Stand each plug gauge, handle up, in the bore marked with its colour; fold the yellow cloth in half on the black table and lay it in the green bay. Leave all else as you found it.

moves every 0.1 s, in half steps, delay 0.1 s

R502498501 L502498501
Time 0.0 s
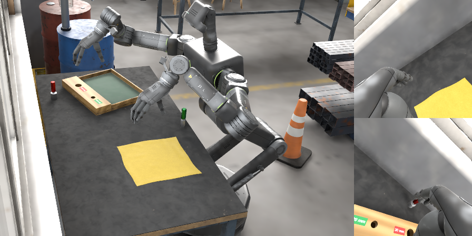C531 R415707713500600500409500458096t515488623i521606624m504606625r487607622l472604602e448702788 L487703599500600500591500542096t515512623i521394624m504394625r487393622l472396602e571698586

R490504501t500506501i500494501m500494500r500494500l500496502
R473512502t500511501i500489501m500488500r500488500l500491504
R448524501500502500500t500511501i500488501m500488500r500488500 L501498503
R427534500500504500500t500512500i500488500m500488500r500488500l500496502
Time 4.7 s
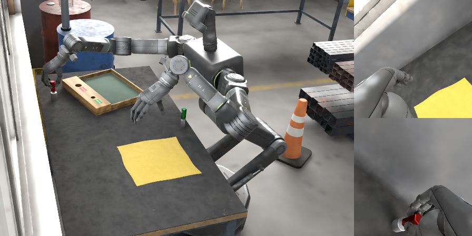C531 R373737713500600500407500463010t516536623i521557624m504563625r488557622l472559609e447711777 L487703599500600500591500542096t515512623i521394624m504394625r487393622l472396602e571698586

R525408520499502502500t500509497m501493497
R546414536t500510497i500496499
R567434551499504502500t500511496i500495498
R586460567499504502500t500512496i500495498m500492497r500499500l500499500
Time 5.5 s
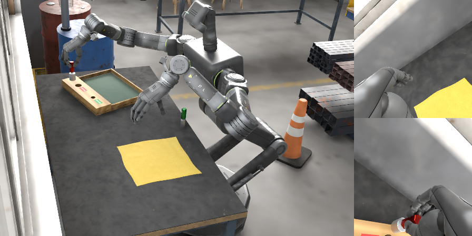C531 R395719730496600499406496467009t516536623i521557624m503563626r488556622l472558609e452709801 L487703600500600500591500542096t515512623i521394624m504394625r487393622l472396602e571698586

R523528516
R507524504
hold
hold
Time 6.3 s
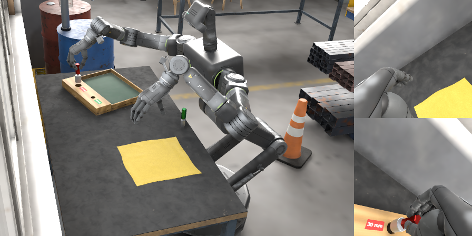C531 R398724732496600500405496468008t516536623i521556624m503562626r488555622l473557609e454711804 L487703600500600500591500542096t515512623i521394624m504394625r487393622l472396602e571698586

R500518500
R500524500
R502520501
R503514499
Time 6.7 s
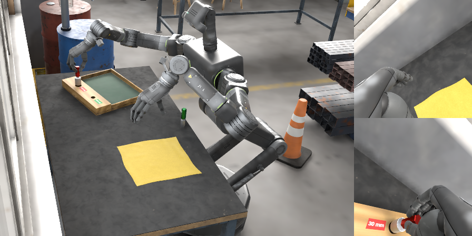C531 R398728732496600500405496468008t516536623i521556624m504562626r488555622l473557609e455712805 L487703600500600500591500542096t515512623i521394624m504394625r487393622l472396602e571698586

R503512499
R502508501
R502502501
Rt498511497i499496500m501490495
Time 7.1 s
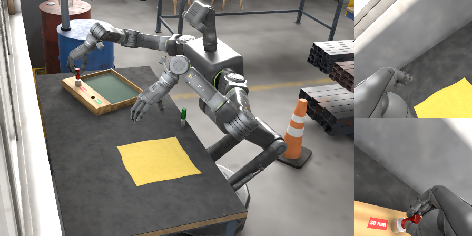C531 R398730732496600500405496468008t516536623i521556624m504562626r488555622l473557609e455713806 L487703600500600500591500542096t515512623i521394624m504394625r487393622l472396602e571698586

hold
hold
R502506501
R502516501t499513495m501490495
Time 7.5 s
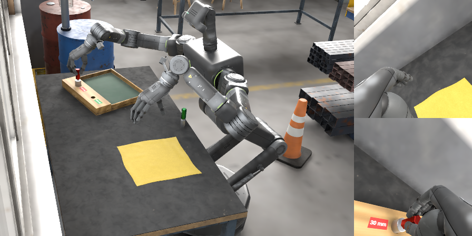C531 R398731732496600500406496467009t515535624i520556625m504562625r488555622l473557609e455713806 L487703600500600500591500542096t515512623i521394624m504394625r487393622l472396602e571698586

R502524501
R501524503t499510497i500498499m501492497
R501516503t500503499i500499500m500497499
Rt500499500i500501500m500501500r500501500
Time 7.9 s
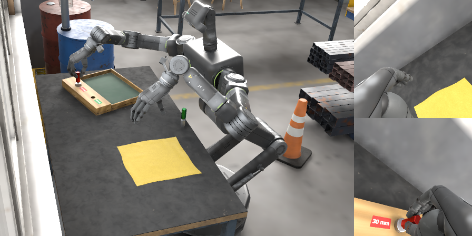C531 R398735731496600499406496467010t515534624i521556625m504562626r488555622l473557609e456715807 L487703600500600500591500542096t515512623i521394624m504394625r487393622l472396602e571698586

Rt500499500i500502500r500502500l500502500
Rt500499500i500502500m500502500r500503500l500503500
R502498501t500498500i500503500m500503500r500503500l500503500
R502492501t499495500i500508500m500506500r500507500l500507500
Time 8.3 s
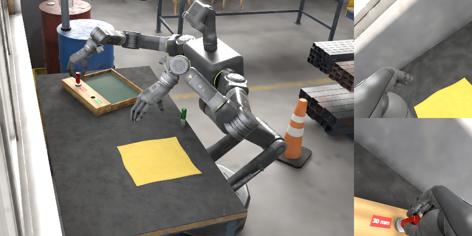C531 R398735732496600500405496468015t516532624i521558625m504565626r488558622l473560609e456715807 L487703600500600500591500542096t515512623i521394624m504394625r487393622l472396602e571698586

R502470501t499489500i500515500m500510500r500515500l499514500
R507448500t500487500i500516500m500511500r500512500l500514500
R531432491498496499500t500491500m500506500r500511500l500511500
R560434483499494497500i500504500m500501500
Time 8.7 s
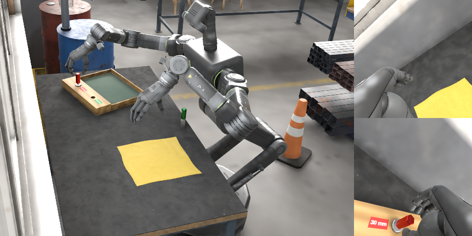C531 R400728731496600499406496467041t515520624i521576625m504576626r488573622l472575609e455712806 L487703600500600500591500542096t515512623i521394624m504394625r487393622l472396602e571698586

R591452471501490498500
R611472465501488498500i500499500l500501500
R619490463501486498500
R621492464500486496500
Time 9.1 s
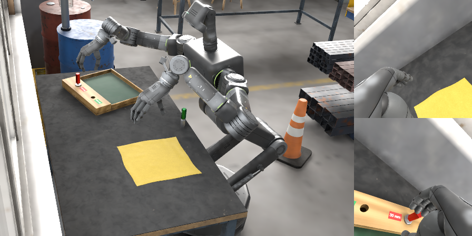C531 R421721724497600500409497459042t515518624i521576625m504575626r488576622l472578609e454710805 L487703600500600500591500542096t515512623i521394624m504394625r487393622l472396602e571698586

R619492463500486496500
R611492465500488496500
R588494472500490496500e490480478
R563494482499492497500e494478482
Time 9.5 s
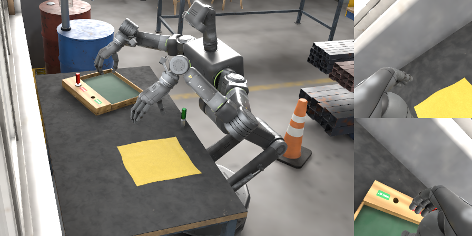C531 R439721718499600500412499453042t515518624i521575625m504575626r488576622l472578609e452708800 L487703599500600500591500542096t515512623i521394624m504394625r487393622l472396602e571698586

R534496491501496498500
R515498498
hold
hold
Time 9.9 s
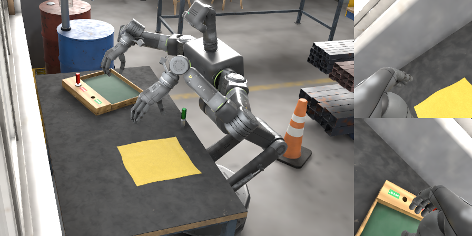C531 R443720717500600500412500452042t515518624i521575625m504575626r488576622l472578609e452706799 L487703599500600500591500542096t515512623i521394624m504394625r487393622l472396602e571698586

hold
B499502500
B494508501
B488516501
B481525502
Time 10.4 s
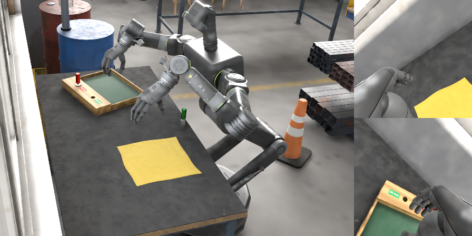C531 R444721716500600500413500452042t515518624i521575625m504575626r488576622l472578609e455706797 L488703599501600500591499542096t515512623i521394624m504394625r487393622l472396602e574698584

B475534502
L507498497 B469541503
B465547503
B462551504
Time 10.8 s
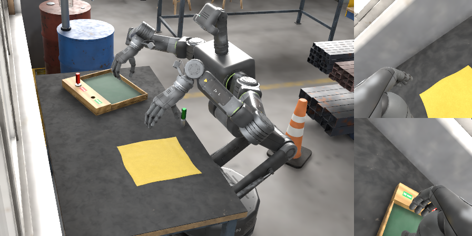C531 R461720707500600500413500451042t515518624i521575625m504575626r488576622l472578609e471706787 L506703590500600500590500543096t515512623i521394624m504394625r487393622l472396602e593698575

B460555504
B459556504
B458557504
B458557504
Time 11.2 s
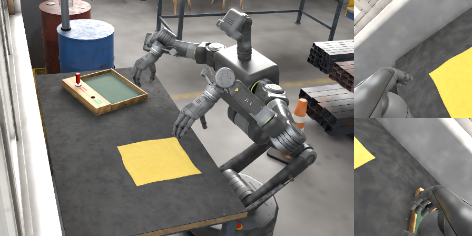C531 R486720692500600500413500450042t515518624i521575625m504575626r488576622l472578609e496706772 L532703575500600500590500544096t515512623i521394624m504394625r487393622l472396602e619698562

B459555504
B462552503
B465546503
B470540503
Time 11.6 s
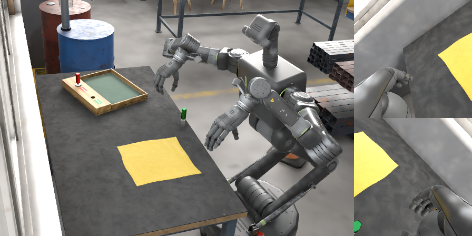C531 R510720678500600500414500449042t515518624i521575625m504575626r488576622l472578609e519706759 L558703562500600500589500545096t515512623i521394624m504394625r487393622l472396602e644698550

B476532503
B482525502
B488517501
hold
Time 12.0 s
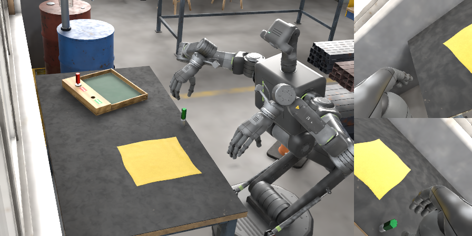C531 R525720670500600501414500448042t515518624i521575625m504575626r488576622l472578609e530706752 L573703554500600500589500545096t515512623i521394624m504394625r487393622l472396602e657698544

hold
hold
hold
hold
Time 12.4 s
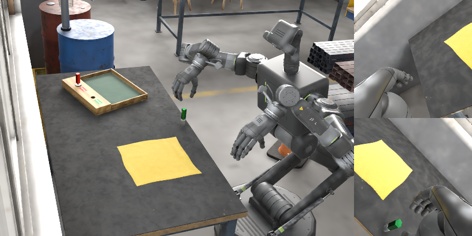C531 R524720670500600500414500449042t515518624i521575625m504575626r488576622l472578609e530706752 L572703554500600500589500545096t515512623i521394624m504394625r487393622l472396602e657698544

hold
hold
hold
hold
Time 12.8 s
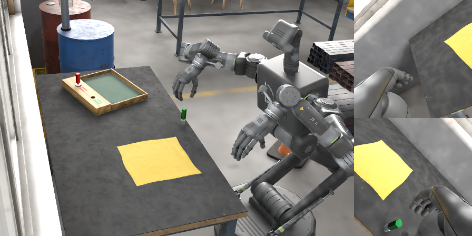C531 R525720670500600500414500448042t515518624i521575625m504575626r488576622l472578609e530706752 L573703554500600500589500545096t515512623i521394624m504394625r487393622l472396602e657698543

R500522500t500504500i500496500m500496500r500495500l500496500
R499548497
R499576497t500502500i501500500m500499500
R500584500t501507499i500497500m500498499
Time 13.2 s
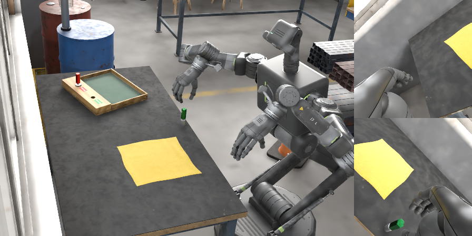C531 R525728669500600500414500448036t515522624i521572625m504572626r488571622l472574609e531710753 L573703554500600500589500545096t515512623i521394624m504394625r487393622l472396602e657698543

R501576503t500501500i500499500m500499500
R501556503t500506499i500496499m500497499
R502530501t500498500i500499500m500500501
Ri500500501m500501500
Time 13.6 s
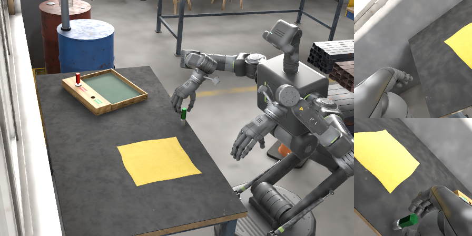C531 R525739669500600500414500448029t515526624i521570625m504570625r488571622l472574609e533716756 L573703554500600500589500545096t515512623i521394624m504394625r487393622l472396602e657698543

R502500501t500497501i500501501m500501500
Rt500501501i500498500m500497500r500497500l500497500
Rt500504501i500494500m500495500r500494500l500495500
Rt500505500m500495500l500495500
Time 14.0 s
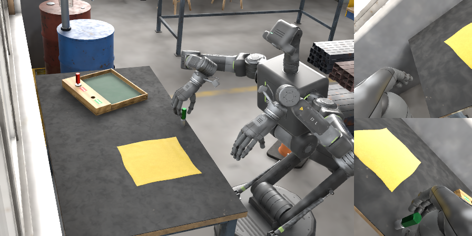C531 R525740669500600500414500448030t515524625i521569626m504569625r488569622l472572609e533716756 L573703554500600500589500545096t515512623i521394624m504394625r487393622l472396602e657698543

Rt500506500i500494500m500495500r500494500l500495500
Rt500505500i500494500m500495500r500494500l500495500
Rt500505500i500494500m500495500r500494500l500495500
Rt500505500i500494500m500495500r500494500l500494500
